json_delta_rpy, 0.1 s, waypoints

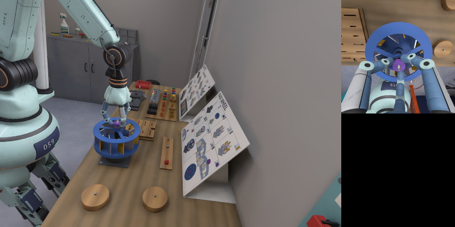R 385 -12 171, 0 -1 -100, -40 -92 1, 27, tips 0 -20 146, 22 2 146, -15 17 146. Base. Camera 607 -606 569, -4 88 -47, 98 12 14

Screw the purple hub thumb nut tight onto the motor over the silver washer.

{"arm": {"position": {"x": -0.6, "y": -0.8, "z": 11.0}, "rotation": {"roll": 0.0, "pitch": -0.1, "yaw": 0.2}, "grip": 0.30, "thumb": {"thumb_x": 0.0, "thumb_y": -10.0, "thumb_z": 0.0}, "index": {"index_x": 5.0, "index_y": 11.0, "index_z": 0.0}, "middle": {"middle_x": -10.0, "middle_y": 0.0, "middle_z": 0.0}}, "base": {"forward": -0.6, "left": -0.1, "turn_left": 0.0}}
